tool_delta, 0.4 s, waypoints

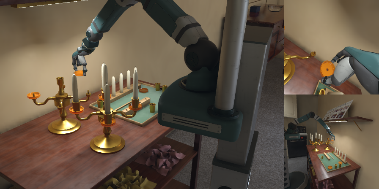R -301 507 1444, 1 100 0, -73 0 68, 34, tips 15 12 124, 15 78 125, 7 45 63. Base. Camera 1503, 1 40 92, 100 -2 0

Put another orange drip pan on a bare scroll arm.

R572544504500500490486t501514499i501486498m500500500 B500500500
